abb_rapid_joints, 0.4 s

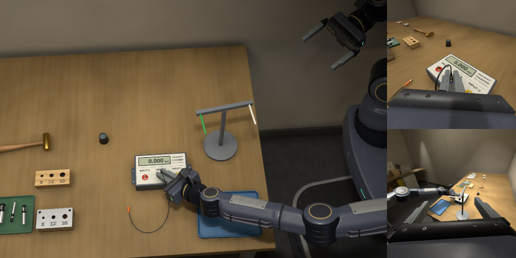R joints 30 -45 -20 140 56 61 74, 280 -269 1192, 89 40 -22, 41 -91 1, 110. L joints -2 95 40 30 1 21 99, 775 -134 866, 55 -72 -42, -82 -57 -10, 8. Torso joints 529. Camera 831 563 2423, -11 -47 -88, -98 21 1
T_ROB_R: MoveAbsJ [30.0,-45.2,-20.1,139.6,56.2,61.1,73.9], vmax, fine, tool0;
T_ROB_R: g_MoveTo 110.0;
T_ROB_L: MoveAbsJ [-2.3,95.0,40.3,30.0,0.6,21.3,99.5], vmax, fine, tool0;
T_ROB_L: g_MoveTo 8.1;
Set_torso [528.8];

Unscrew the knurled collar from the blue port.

T_ROB_R: MoveAbsJ [29.9,-45.1,-20.0,139.6,56.3,61.0,73.9], vmax, fine, tool0;
T_ROB_L: MoveAbsJ [-15.3,87.8,12.0,45.9,28.2,-14.1,121.7], vmax, fine, tool0;
T_ROB_L: g_MoveTo 0.0;
